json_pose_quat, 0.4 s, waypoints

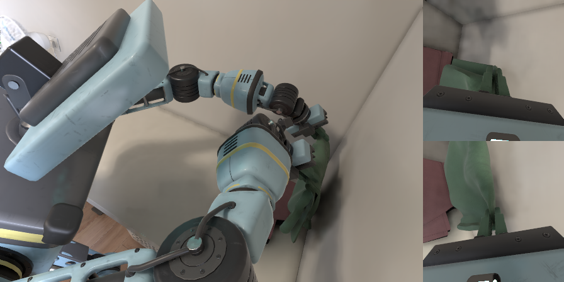R 688 -9 1117, 82 -10 -57, 50 -38 78, 8. L 824 164 1115, 81 -11 -57, 50 -38 78, 7. Base. Camera 332 -359 1509, 19 77 -61, 98 -14 13
{"right": {"position": [0.688, -0.009, 1.117], "rotation": [0.294, 0.750, 0.472, 0.359], "gripper": 0.008}, "left": {"position": [0.824, 0.164, 1.115], "rotation": [0.297, 0.750, 0.471, 0.357], "gripper": 0.007}, "base": [0.000, 0.000, 0.000]}

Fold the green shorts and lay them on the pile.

{"right": {"position": [0.705, -0.023, 1.114], "rotation": [0.326, 0.731, 0.473, 0.369], "gripper": 0.006}, "left": {"position": [0.841, 0.150, 1.112], "rotation": [0.329, 0.732, 0.469, 0.369], "gripper": 0.005}}
